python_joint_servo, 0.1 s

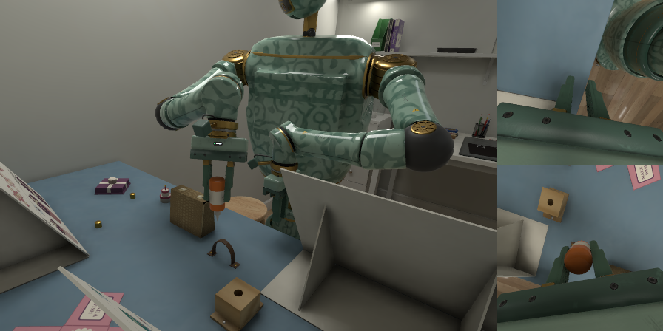R joints 72 12 -64 95 94 -122 87, 513 2 184, 26 13 -96, 42 -91 -1, 31. L joints 77 25 -101 123 94 -101 37, 314 60 62, 1 -1 -100, -100 10 -1, 20. Torso joints 322. Base. Camera 954 333 454, -81 -47 -34, -52 85 4
right.servo_j([1.249, 0.203, -1.123, 1.657, 1.645, -2.124, 1.514])
right.gripper.move(0.031)
left.servo_j([1.351, 0.429, -1.771, 2.144, 1.645, -1.760, 0.647])
left.gripper.move(0.020)
torso.move(0.322)
base.move(0.000, 0.000, 0.000)

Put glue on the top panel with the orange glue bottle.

right.servo_j([1.252, 0.072, -1.079, 1.432, 1.543, -2.012, 1.191])
right.gripper.move(0.025)
